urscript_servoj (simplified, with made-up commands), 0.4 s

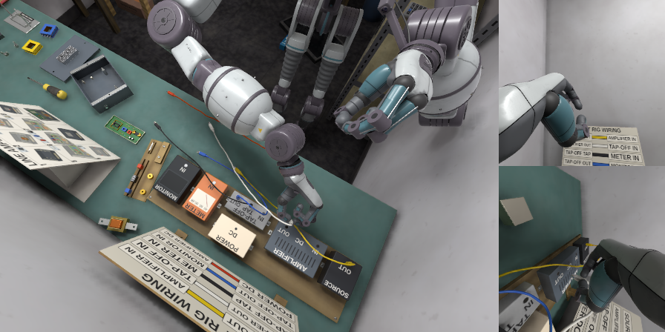R joints 76 27 -80 95 28 -40 -27, 795 92 931, 79 -8 -60, 1 99 -12, 0, tips 25 43 133, 27 69 136, 9 56 78. L joints 50 29 -23 134 10 -64 62, 688 70 1310, 68 -51 -52, -69 -21 -70, 5, tips 24 -40 133, 27 -77 135, 8 -54 93. Torso joints 529. Base. Camera 908 -16 1650, -32 -9 -94, -33 94 3
right: servoj([1.3217, 0.4641, -1.3982, 1.6548, 0.4872, -0.7014, -0.4744])
right: rq_move(255)
right: set_thumb([0.025, 0.043, 0.133])
right: set_index([0.027, 0.069, 0.136])
right: set_middle([0.009, 0.056, 0.078])
left: servoj([0.8731, 0.5042, -0.4043, 2.3344, 0.1761, -1.1184, 1.0791])
left: rq_move(245)
left: set_thumb([0.024, -0.040, 0.133])
left: set_index([0.027, -0.077, 0.135])
left: set_middle([0.008, -0.054, 0.093])
set_torso([0.529])
set_base([0.000, 0.000, 0.0000])

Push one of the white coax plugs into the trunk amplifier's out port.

right: servoj([1.2909, 0.4595, -1.3974, 1.6482, 0.4042, -0.6852, -0.4719])
right: set_thumb([0.026, 0.049, 0.131])
right: set_index([0.028, 0.064, 0.134])
left: rq_move(244)
left: set_thumb([0.024, -0.039, 0.134])
left: set_index([0.026, -0.077, 0.135])
left: set_middle([0.009, -0.054, 0.093])
